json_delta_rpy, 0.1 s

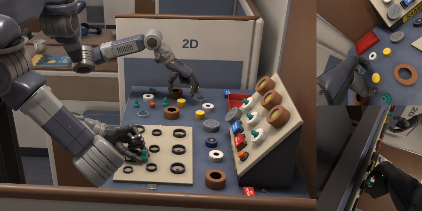R 373 -21 28, 76 -49 -42, 54 84 0, 10, tips 15 29 124, 16 62 125, 7 45 63, -10 43 56, -22 42 51. L 484 379 60, 0 0 -100, -100 0 0, 65, tips 15 -7 125, 24 -86 125, 6 -87 125, -10 -40 66, -21 -39 60. Base. Camera 489 -989 699, -6 89 -46, 100 7 0

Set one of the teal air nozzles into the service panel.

{"right": {"position": {"x": -0.1, "y": 0.0, "z": -2.0}, "grip": 0.00, "thumb": {"thumb_x": 1.1, "thumb_y": -0.5, "thumb_z": -0.1}}}
